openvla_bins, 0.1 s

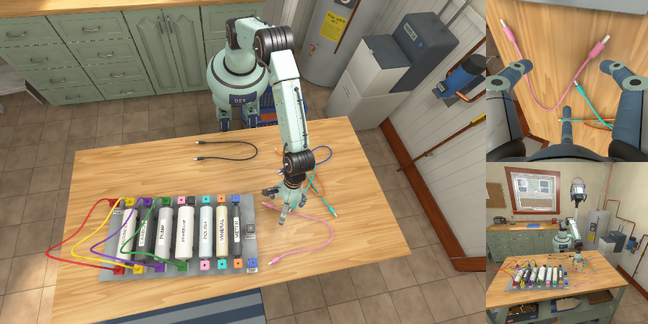R 160 172 872, -3 69 73, 32 -68 66, 112, tips 0 -66 147, 55 32 147, -55 32 147. Base. Camera 937, 4 -44 -90

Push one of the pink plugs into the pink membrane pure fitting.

127 126 129 129 141 144 171 128 130 128 126 127 128 130 127 128 128 128 128
